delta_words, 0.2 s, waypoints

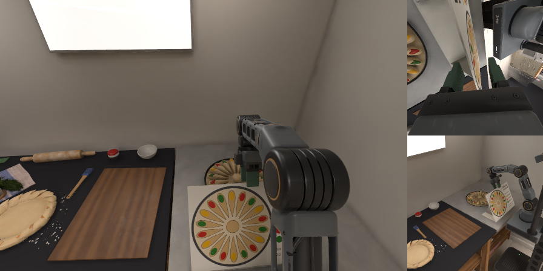R 156 462 439, 3 86 -51, 7 -51 -86, 50. Base. Camera 739, 0 54 84, 100 0 0

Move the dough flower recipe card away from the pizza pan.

R up 41 near 1 open 40 B500500500
